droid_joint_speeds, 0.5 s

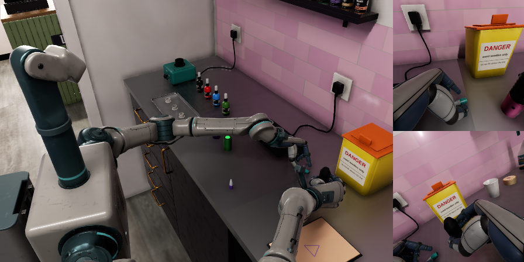R joints 90 30 77 83 11 30 -33, 725 37 80, 37 83 -42, 91 -41 0, 26, tips 16 24 122, 24 66 123, 7 65 123, -8 29 64, -17 31 57. L joints 63 41 122 79 35 60 -126, 732 161 26, 22 -52 -82, -92 -39 -1, 13, tips 15 -25 122, 15 -69 123, 6 -36 87, -9 -31 78, -19 -33 70. Torso joints 780. Camera 218 -593 798, 16 80 -58, 97 -23 -6

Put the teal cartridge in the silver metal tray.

[0.00, 0.00, 0.00, -0.01, 0.00, -0.01, 0.00, 0.88, 0.000, 0.000, 0.000, 0.000, 0.000, 0.000, 0.000, 0.000, 0.000, 0.000, 0.000, 0.000, 0.000, 0.000, 0.000, -0.03, -0.03, -0.01, -0.03, -0.02, -0.05, 0.02, 0.86, 0.000, 0.000, 0.000, 0.000, 0.000, 0.000, 0.000, 0.000, 0.000, 0.000, 0.000, 0.000, 0.000, 0.000, 0.000, 0.000]
